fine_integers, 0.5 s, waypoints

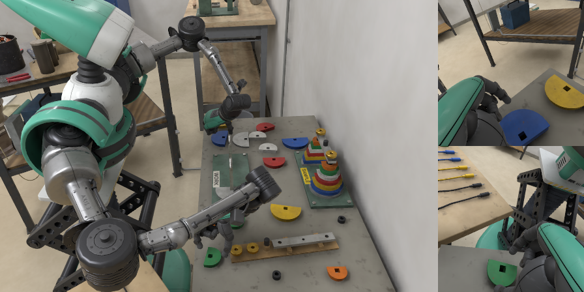R 370 -297 864, -9 -18 -98, -92 40 1, 32, tips 15 14 124, 15 79 125, 6 43 75, -10 40 66, -21 39 59. L 383 239 867, 13 38 -91, 94 -34 0, 47, tips 15 -4 124, 15 -89 125, 6 -44 74, -10 -40 66, -22 -39 60. Base. Camera 423 -851 1531, -3 83 -56, 100 1 -5
36978,-29679,86357,16290,-24741,1584,3180,1507,1441,12437,1517,7905,12509,619,4336,7451,-1009,4013,6604,-2146,3920,5939,38271,23867,86712,-23372,-16450,-4894,4748,1509,-410,12443,1478,-8913,12527,632,-4403,7370,-960,-4030,6563,-2159,-3931,5961,0,0,0

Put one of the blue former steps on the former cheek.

36980,-29682,86331,16291,-24736,1580,3158,1520,1417,12437,1519,7922,12510,619,4337,7409,-1014,4020,6638,-2130,3920,5933,38041,23968,85659,-23465,-16334,-4927,4430,1509,-710,12443,1478,-8564,12528,633,-4404,7380,-967,-4028,6555,-2142,-3911,5908,0,6,-2
